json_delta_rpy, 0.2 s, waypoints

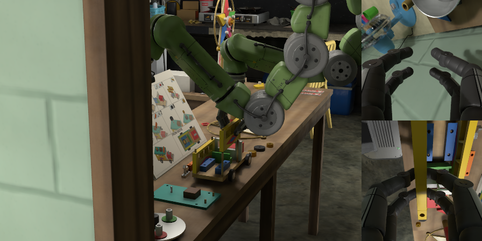R 361 -101 149, 0 0 -100, 100 -1 0, 7, tips 19 -11 146, 18 11 146, -18 11 146, -18 -11 146. L 575 338 320, 68 20 -71, -68 54 -50, 27, tips 18 21 146, 18 -22 147, -18 -22 147, -18 21 147. Base. Camera -210 1567 677, 40 -88 -27, -91 -41 -1

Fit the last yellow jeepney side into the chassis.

{"right": {"position": {"x": 0.0, "y": 0.2, "z": -6.5}, "rotation": {"roll": 0.1, "pitch": -0.1, "yaw": 0.0}, "grip": 0.00, "thumb": {"thumb_x": 0.0, "thumb_y": 22.0, "thumb_z": -11.7}, "index": {"index_x": 0.0, "index_y": -32.3, "index_z": -19.6}, "middle": {"middle_x": 0.0, "middle_y": -32.4, "middle_z": -19.5}, "ring": {"ring_x": 0.0, "ring_y": 32.9, "ring_z": -19.6}}, "left": {"position": {"x": 0.2, "y": -0.1, "z": 0.0}, "rotation": {"roll": 0.1, "pitch": 0.1, "yaw": 0.0}, "thumb": {"thumb_x": 0.0, "thumb_y": 0.1, "thumb_z": 0.0}, "index": {"index_x": 0.0, "index_y": 0.4, "index_z": 0.0}, "middle": {"middle_x": 0.0, "middle_y": 0.7, "middle_z": -0.1}, "ring": {"ring_x": 0.0, "ring_y": 0.7, "ring_z": 0.0}}, "base": {"forward": 0.1, "left": -0.1, "turn_left": 0.0}}
